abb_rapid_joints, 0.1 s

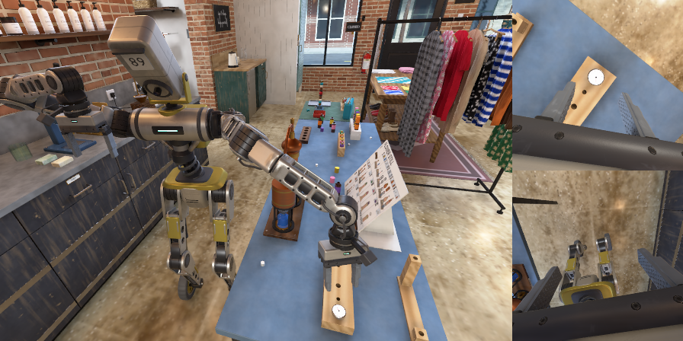R joints 133 41 -94 114 -50 99 -106, 315 -134 436, 0 0 -100, 0 -100 0, 110. L joints 103 19 125 62 71 56 -61, 485 583 157, 24 6 -97, 25 -97 0, 62. Torso joints 453. Base. Camera 910 436 751, -85 -13 -51, -12 99 -4
T_ROB_R: MoveAbsJ [133.3,41.2,-94.5,113.8,-50.3,98.6,-105.6], vmax, fine, tool0;
T_ROB_R: g_MoveTo 110.0;
T_ROB_L: MoveAbsJ [103.2,18.6,125.4,61.9,71.3,55.6,-61.3], vmax, fine, tool0;
T_ROB_L: g_MoveTo 62.4;
Set_torso [452.9];
Set_base [0.0,0.0,0.0];

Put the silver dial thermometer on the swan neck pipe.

T_ROB_L: MoveAbsJ [99.8,20.4,127.3,58.6,72.8,54.1,-60.7], vmax, fine, tool0;
Set_base [-0.1,0.0,0.0];
